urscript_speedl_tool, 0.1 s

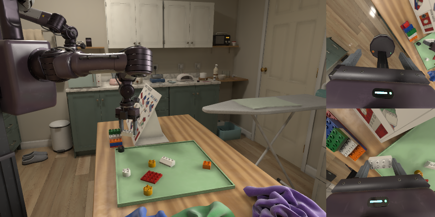R -176 400 1023, 0 100 0, 93 0 -36, 63. L -488 128 1210, 0 100 0, 87 0 -49, 110. Base. Camera 497, 0 27 96, 100 1 0

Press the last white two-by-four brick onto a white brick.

speedl(in_tool([0.054, -0.114, -0.005, 0.00, -0.02, -0.70]), a=5) # right
rq_move(129) # right
speedl(in_tool([0.000, 0.000, 0.000, 0.00, 0.00, 0.00]), a=5) # left
rq_move(0) # left
set_base([0.000, 0.000, 0.00])
